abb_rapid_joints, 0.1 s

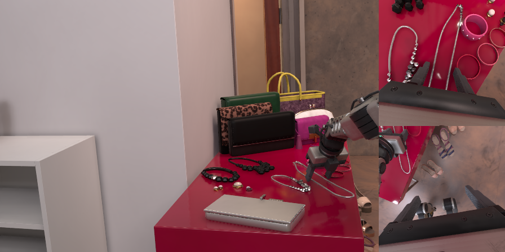R joints 91 35 -83 100 -88 98 -115, 441 -127 698, 0 0 -100, 0 -100 0, 110. L joints 61 -3 -72 31 44 -42 25, 666 19 466, 55 -16 -82, -28 -96 0, 59. Torso joints 106. Camera -381 1024 925, 87 -46 -19, -48 -88 -7
T_ROB_R: MoveAbsJ [91.0,35.3,-82.6,100.4,-87.7,97.7,-114.6], vmax, fine, tool0;
T_ROB_R: g_MoveTo 110.0;
T_ROB_L: MoveAbsJ [61.1,-2.8,-72.0,30.9,44.1,-41.9,25.1], vmax, fine, tool0;
T_ROB_L: g_MoveTo 59.0;
Set_torso [106.5];

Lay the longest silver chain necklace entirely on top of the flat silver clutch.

T_ROB_L: MoveAbsJ [61.0,-2.5,-72.1,31.5,43.9,-42.0,25.4], vmax, fine, tool0;
T_ROB_L: g_MoveTo 19.1;
